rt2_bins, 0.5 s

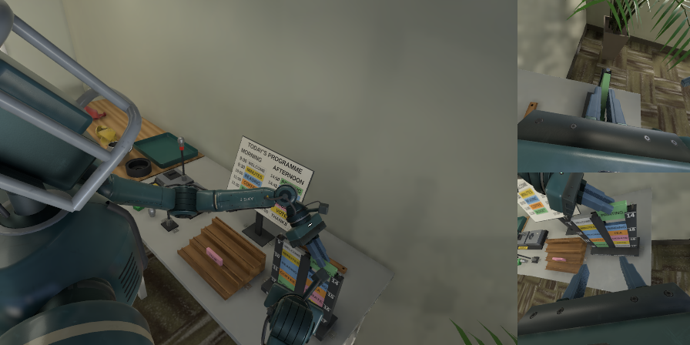R 456 -122 280, 51 53 -68, 58 -79 -19, 56. L 606 -50 255, 21 -71 -67, -96 -29 0, 11. Base. Camera 135 -445 897, 44 72 -54, 87 -48 6

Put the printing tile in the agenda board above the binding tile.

0 128 128 128 128 128 128 125 128 128 114 128 128 128 204 128 128 128
